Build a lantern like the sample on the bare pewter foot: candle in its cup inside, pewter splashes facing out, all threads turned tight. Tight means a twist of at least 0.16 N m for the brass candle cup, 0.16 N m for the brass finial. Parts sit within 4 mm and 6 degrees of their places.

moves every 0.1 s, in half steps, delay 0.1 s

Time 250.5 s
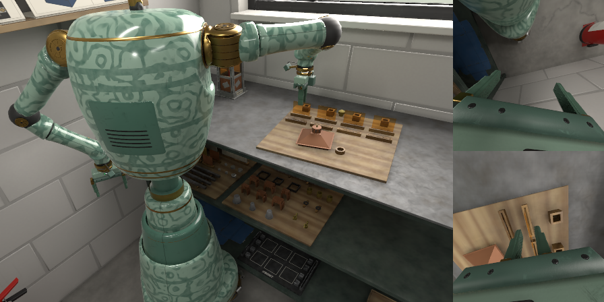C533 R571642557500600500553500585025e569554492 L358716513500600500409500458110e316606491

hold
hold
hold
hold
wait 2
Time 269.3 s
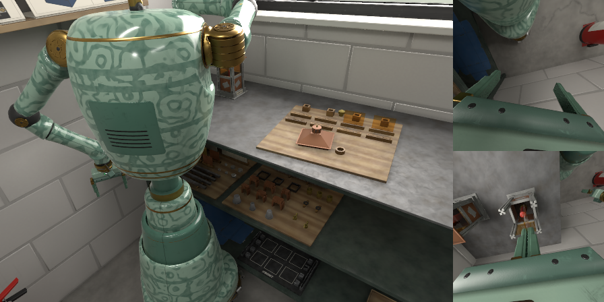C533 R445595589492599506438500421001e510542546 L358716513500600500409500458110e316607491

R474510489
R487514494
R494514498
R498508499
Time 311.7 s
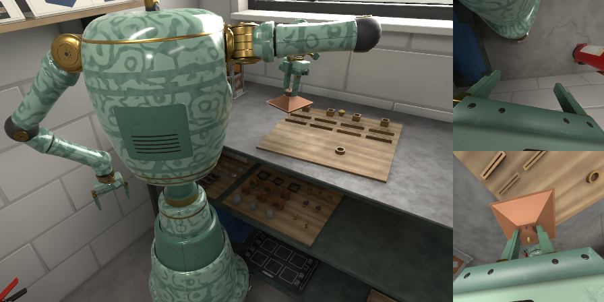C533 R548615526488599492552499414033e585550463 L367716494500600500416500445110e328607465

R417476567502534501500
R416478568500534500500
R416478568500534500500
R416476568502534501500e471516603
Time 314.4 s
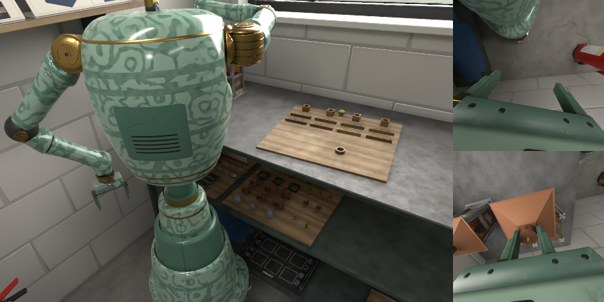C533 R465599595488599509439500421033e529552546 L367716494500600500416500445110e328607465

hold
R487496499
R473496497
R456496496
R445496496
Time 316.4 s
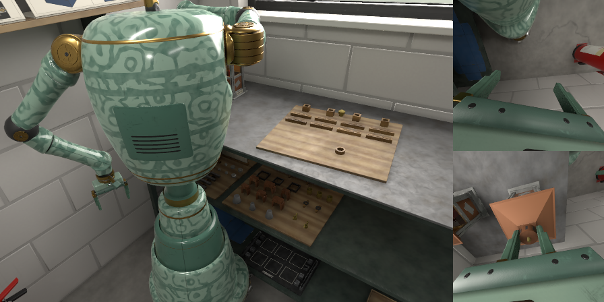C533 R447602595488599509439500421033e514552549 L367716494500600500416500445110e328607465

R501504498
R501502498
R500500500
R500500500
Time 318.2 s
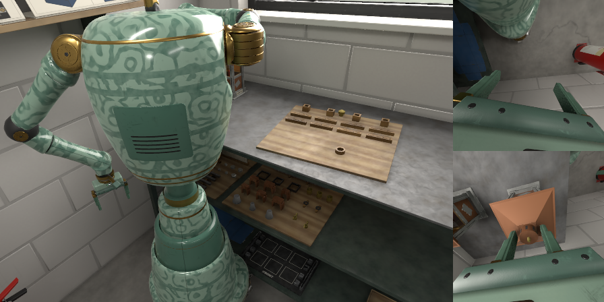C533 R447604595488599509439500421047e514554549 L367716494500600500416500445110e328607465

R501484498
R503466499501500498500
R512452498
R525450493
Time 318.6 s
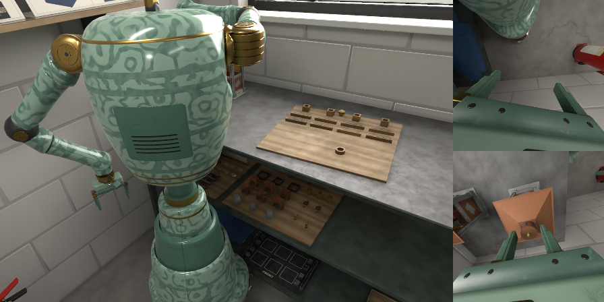C533 R448599595488599510439500421047e514552549 L367716494500600500416500445110e328607465

R556474487498498499500
R585506480
R604524477499498497500
R606528476497498497500
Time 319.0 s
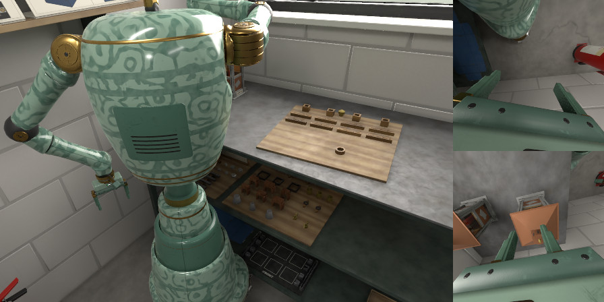C533 R461596592489599509440501420047e525549547 L367716494500600500416500445110e328607465

R604530475
R604530475497498497500
R604530475497498497500
R604528475497498497500
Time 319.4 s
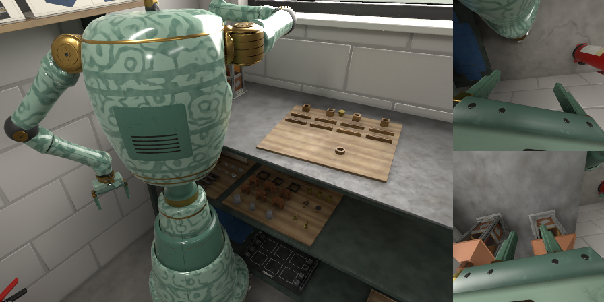C533 R484602586490599508441501419047e545553540 L367716494500600500416500445110e328607465

R604528475497498497500
R604528475497498497500
R604528477
R604528475497498497500
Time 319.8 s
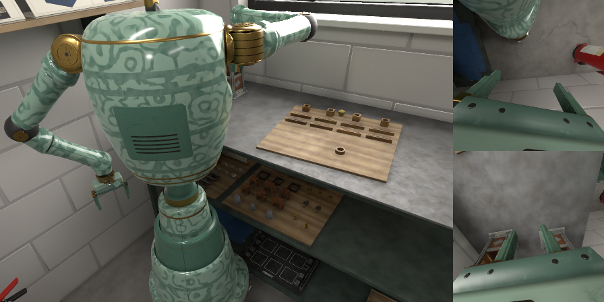C533 R506609581492599507442501419047e560557528 L367716494500600500416500445110e328607465

R604528475
R604528477497498497500
R604528477
R604528475497498497500
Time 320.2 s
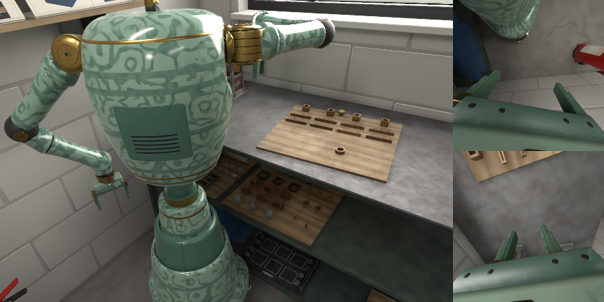C533 R528615576493600505443501418047e572559515 L367716494500600500416500445110e328607465

R604526475
R602526476499500497500
R602526476499498497500
R602528476497498497500
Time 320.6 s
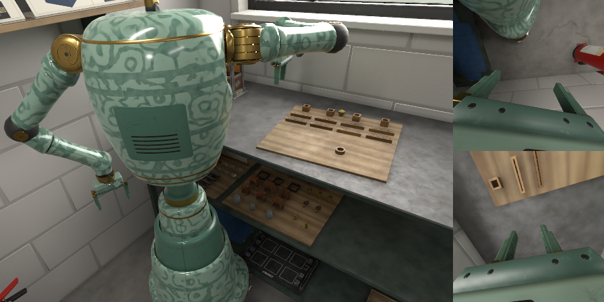C533 R551621571495600504444500417047e578561502 L367716494500600500416500445110e328607465

R602528476
R604526477499498497500
R602526476500498496500
R602526474
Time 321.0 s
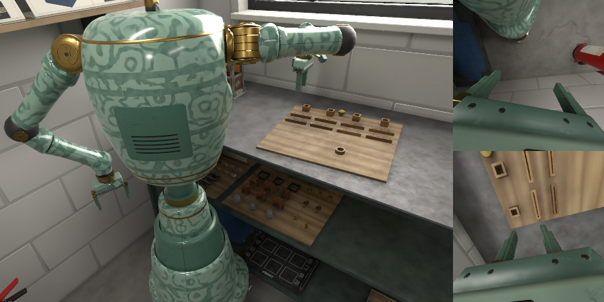C533 R573627566496600502445500416047e582561494 L367716494500600500416500445110e328607465

R602526476499498497500
R604526475497498497500
R602526476
R601526478500500496500
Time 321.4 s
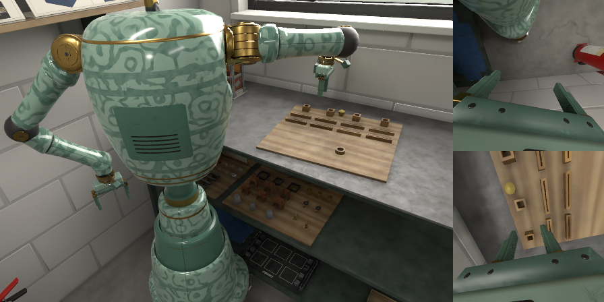C533 R593632561498600501446500416047e582562491 L367716494500600500416500445110e328607465

R592528479500498496500
R580528482
R550530491
R519534497499500497500
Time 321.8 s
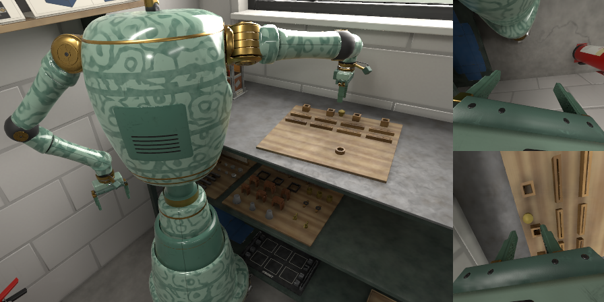C533 R614639556499600501447500415047e581565494 L367716494500600500416500445110e328607465

R502524501
hold
hold
hold
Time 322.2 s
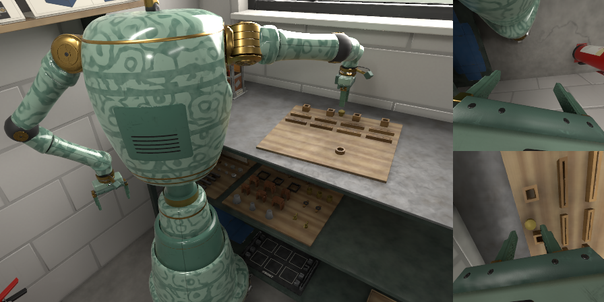C533 R615643556500600500447500415047e580567496 L367716494500600500416500445110e328607465

hold
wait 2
R497514497500500500496
R496528494e498502504
R498540495
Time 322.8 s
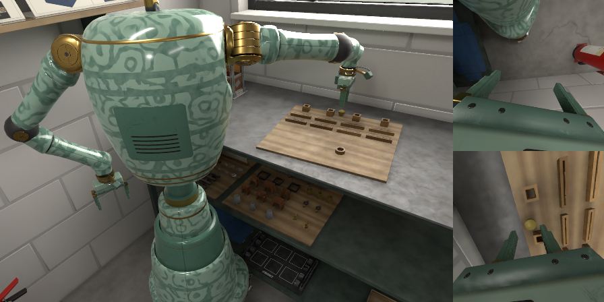C533 R615644556500600500447500415043e580568496 L367716494500600500416500445110e328607465

R499546497
R498544499
R500532500
R500516500
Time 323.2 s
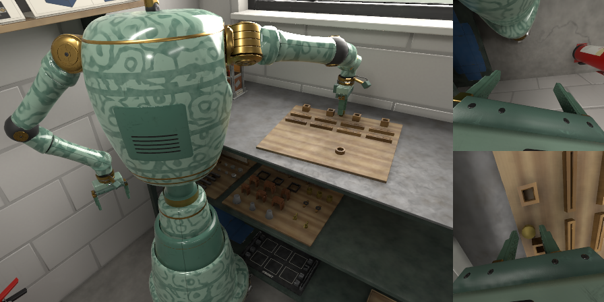C533 R615654555500600500447500415043e578571499 L367716494500600500416500445110e328607465

hold
hold
R501498498500500500460
R500500500500500500460
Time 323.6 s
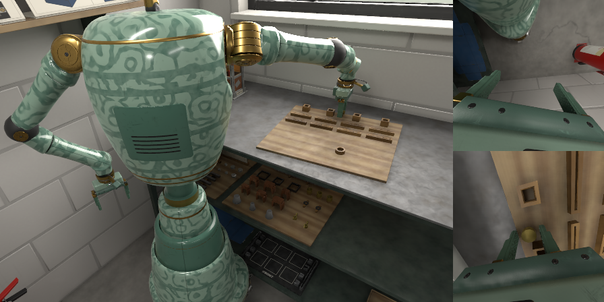C533 R615656555500600500447500415043e577572500 L367716494500600500416500445110e328607465

R500500500500500500464
hold
R498496499
R498482499500496500500
R497464501500490500500
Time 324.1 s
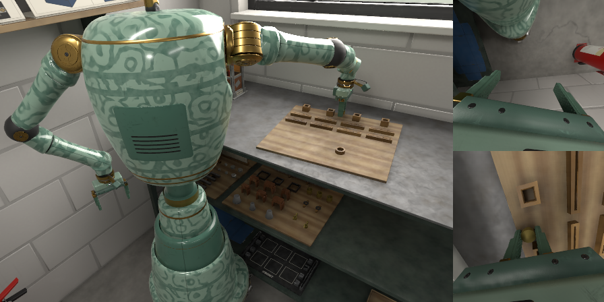C533 R615656555500600500447500415027e578572500 L367716494500600500416500445110e328607465

R476452505500478500500
R450450511500468500500
R426456516500464500500
R408462521499460502500
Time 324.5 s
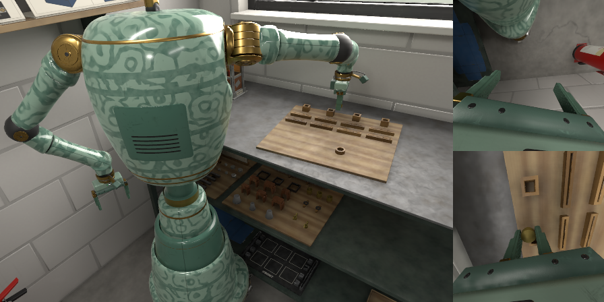C533 R609647557501600500461501408027e581567495 L367716494500600500416500445110e328607465

R400464524499458502500
R398464524499458502500
R396464523499458502500
R396464525499458502500
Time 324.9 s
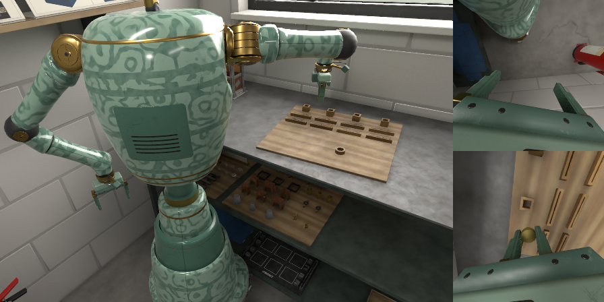C533 R589639561501600501490501401027e582564492 L367716494500600500416500445110e328607465

R396466523499458502500
R396466525499458502500e489494535
R398466524499458502500e487494540
R398464524500458500500e483500545
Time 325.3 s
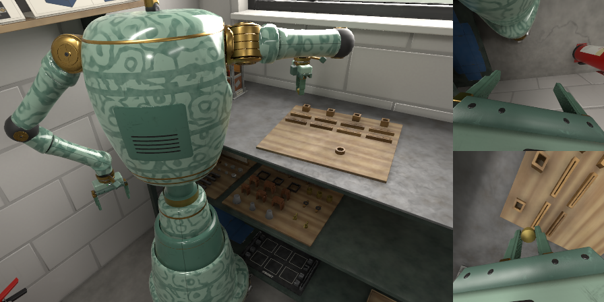C533 R567631566500600501521501402027e581563496 L367716494500600500416500445110e328607465

R399466522500458500500
R398464524499458502500
R398466524499460502500
R398464524500460500500
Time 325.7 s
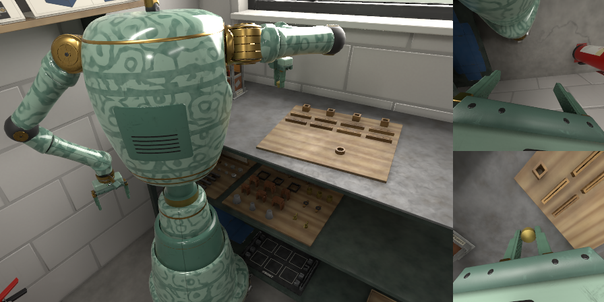C533 R545624572500600501551500414027e576563506 L367716494500600500416500445110e328607465

R399464522500458500500
R399464522500458500500
R398466524500458500500
R399466522500460500500
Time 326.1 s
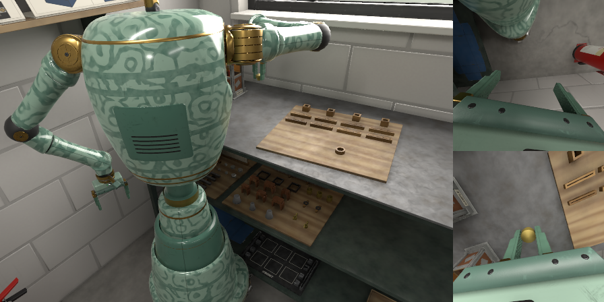C533 R523616577500600501575500434027e568563520 L367716494500600500416500445110e328607465

R399464522499460502500
R401464523499460502500
R399464522500458500500
R398464524502458501500
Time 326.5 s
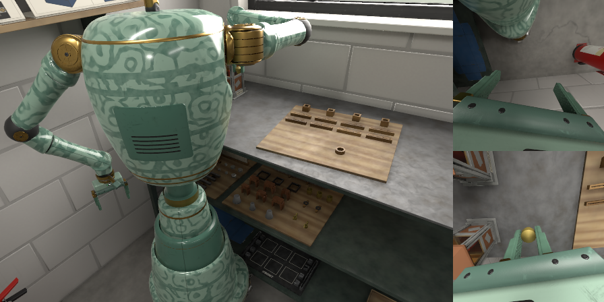C533 R502609582500600500591500459027e555560533 L367716494500600500416500445110e328607465

R399466522502460501500
R401464523500460500500
R399464522500458500500
R399464522502458501500
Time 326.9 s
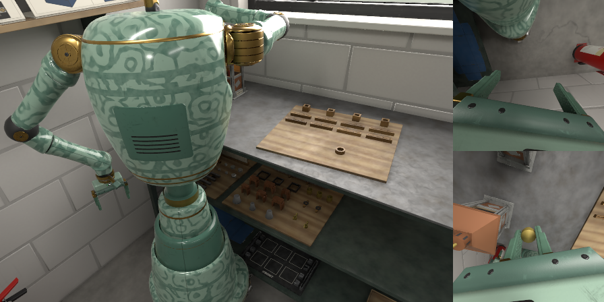C533 R480602587501600500599499490027e537557544 L367716494500600500416500445110e328607465

R401466523502460501500
R404466522502460501500
R411468518502464501500
R426476516502470501500
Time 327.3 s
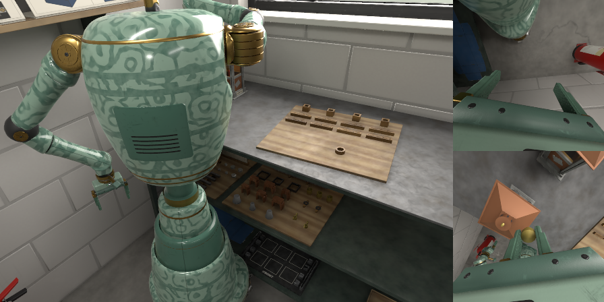C533 R458594592501600500598499521027e514553549 L367716494500600500416500445110e328607465

R454496511502478501500
R482514505502488501500
R498514504
R502506501
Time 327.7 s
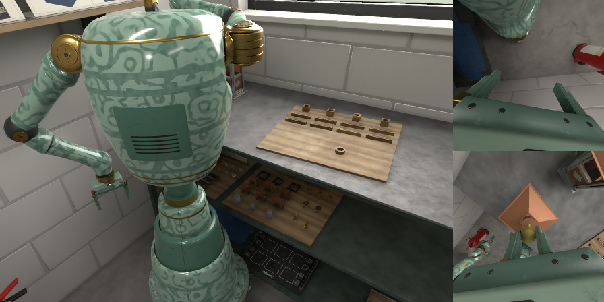C533 R447593594501600500593499537027e502553549 L367716494500600500416500445110e328607465

hold
R500500500500500500500
hold
hold
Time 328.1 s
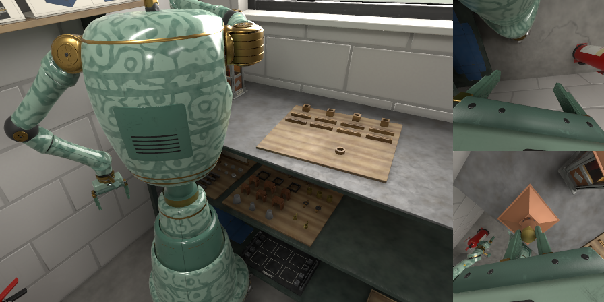C533 R447594595500600500593500538027e502554549 L367716494500600500416500445110e328607465

R501498498
hold
hold
hold
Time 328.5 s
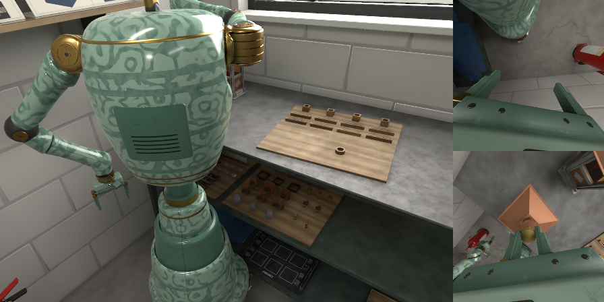C533 R447594595500600500593500538027e502554550 L367716494500600500416500445110e328607465

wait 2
R500502500
R500504500
R501506498
R501508498
R503508499
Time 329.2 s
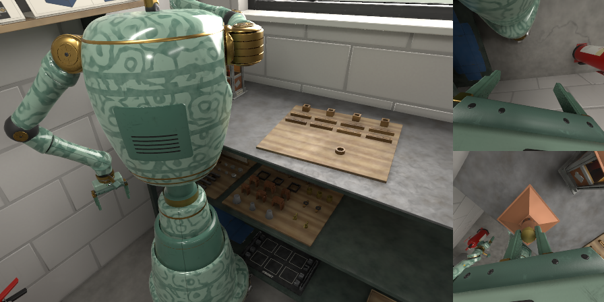C533 R447595595500600500593500538027e502554549 L367716494500600500416500445110e328607465

R500508500
R500508500
R501508498
R501506498
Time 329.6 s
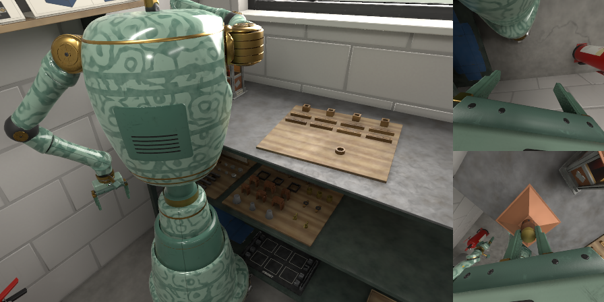C533 R447597595500600500593500538027e502556549 L367716494500600500416500445110e328607465

hold
R500502500
R500504500
hold
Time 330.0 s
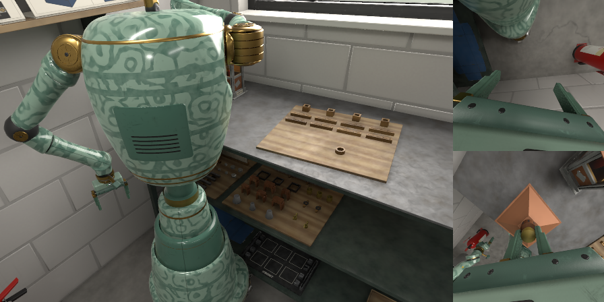C533 R447598595500600500593500537027e502556549 L367716494500600500416500445110e328607465

R500506500
hold
R500500500
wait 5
R500500500500506500500
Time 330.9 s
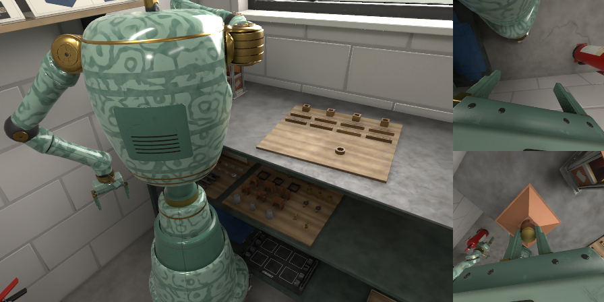C533 R447598595500600500593500538027e502556549 L367716494500600500416500445110e328607465

R500500500500542500500
R501500498500580500500
R501500498500598500500
R500500500500602500500
